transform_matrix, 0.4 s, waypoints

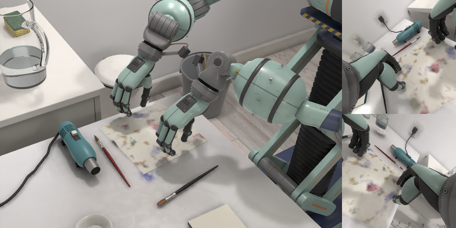R 634 -164 36, -1 1 -100, 99 16 0, 36, tips 15 21 124, 21 72 125, 4 72 126, -12 73 122. L 618 2 40, 0 0 -100, -100 -3 0, 36, tips 15 -21 124, 21 -72 125, 4 -72 125, -12 -73 122. Camera 1090 647 786, -44 -63 -64, -84 54 5
right matrix: -0.164 0.986 -0.006 0.634 0.986 0.164 0.008 -0.164 0.009 -0.004 -1.000 0.036; gripper: 0.036; thumb: 0.015 0.021 0.124; index: 0.021 0.072 0.125; middle: 0.004 0.072 0.126; ring: -0.012 0.073 0.122
left matrix: 0.027 -1.000 0.000 0.618 -1.000 -0.027 0.004 0.002 -0.004 0.000 -1.000 0.040; gripper: 0.036; thumb: 0.015 -0.021 0.124; index: 0.021 -0.072 0.125; middle: 0.004 -0.072 0.125; ring: -0.012 -0.073 0.122

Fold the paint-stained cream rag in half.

right matrix: -0.165 0.986 -0.005 0.636 0.986 0.165 0.009 -0.165 0.009 -0.003 -1.000 0.019; index: 0.021 0.072 0.126; middle: 0.004 0.073 0.125
left matrix: 0.028 -1.000 -0.004 0.618 -1.000 -0.028 0.011 0.002 -0.011 0.003 -1.000 0.021; index: 0.021 -0.073 0.125; middle: 0.004 -0.073 0.125
